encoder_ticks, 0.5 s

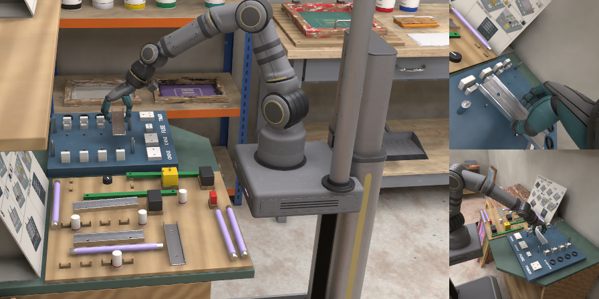R joints 51 20 26 107 21 23 -46, 507 -169 105, 0 0 -100, 100 0 0, 31, tips 13 16 104, 17 60 105, 3 60 106. Torso joints 524. Base. Camera 564 1674 969, -18 -87 -46, -98 18 5
2623,2272,2341,3266,2289,2315,1528,31,13,16,104,17,60,105,3,60,106,524,0,0,2048

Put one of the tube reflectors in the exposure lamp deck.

2627,2328,2353,3287,2297,2242,1495,17,13,30,101,17,52,103,3,55,104,524,0,0,2048
